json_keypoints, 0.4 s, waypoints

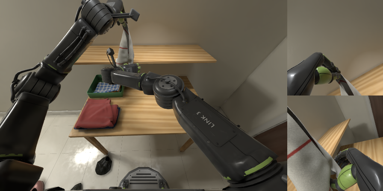R 686 82 363, 92 10 -37, 11 -99 0, 44, tips 15 17 124, 21 76 125, 4 76 126, -13 76 121, -27 78 109. L 669 94 593, 76 -12 -64, -65 0 -76, 0, tips 17 -42 126, 23 -52 126, 8 -49 126, -13 -47 122, -28 -49 109. Base. Head 0 46. Camera 106 2 681, 69 0 -72, 0 -100 0
{"right": {"points": [575.0, 69.2, 407.7, 682.3, 113.3, 363.3, 689.3, 49.9, 363.0], "thumb": [14.8, 17.4, 124.3], "index": [21.3, 76.5, 125.4], "middle": [3.9, 75.9, 125.5], "ring": [-12.7, 76.3, 121.3], "little": [-27.4, 78.5, 108.9]}, "left": {"points": [578.0, 108.6, 670.1, 662.5, 94.3, 585.5, 675.4, 94.3, 600.8], "thumb": [17.0, -42.5, 125.6], "index": [22.6, -52.3, 126.2], "middle": [8.0, -49.2, 126.4], "ring": [-12.9, -46.9, 121.9], "little": [-27.9, -49.2, 109.4]}, "base": [0.0, 0.0, 0.000], "head": [-0.001, 0.800]}

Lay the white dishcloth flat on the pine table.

{"right": {"points": [585.7, 67.2, 406.7, 692.8, 111.8, 362.4, 700.0, 47.7, 362.1], "thumb": [14.7, 17.6, 124.3], "middle": [4.3, 75.5, 125.6], "little": [-27.3, 78.5, 108.9]}, "left": {"points": [578.1, 107.6, 670.2, 662.5, 93.4, 585.5, 675.4, 93.3, 600.7], "thumb": [18.5, -74.9, 110.8], "index": [19.0, -32.8, 118.2], "middle": [5.4, -39.1, 120.5], "ring": [-12.8, -47.3, 121.5], "little": [-27.7, -49.4, 109.4]}, "base": [-0.2, -0.1, 0.000]}
